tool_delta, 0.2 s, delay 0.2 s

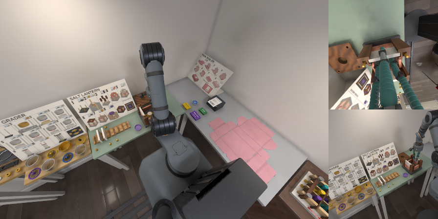R -78 720 561, 0 100 1, 87 1 -49, 30. Base. Camera 839, 0 81 59, 100 0 0

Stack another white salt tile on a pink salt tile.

R496498476500500500500
